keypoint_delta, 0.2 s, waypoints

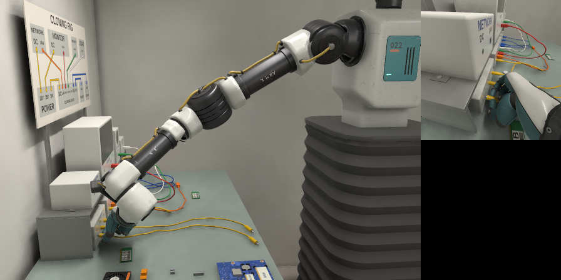R -294 450 836, -57 82 3, -2 -5 100, 0, tips 12 37 105, 19 56 109, 7 45 62, -10 43 56, -22 42 51. Base. Camera 470, 0 21 98, 100 0 0

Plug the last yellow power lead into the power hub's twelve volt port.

R500497500499500495499500504t508517490i504480486m500500500r500500500l500500500 B500500500
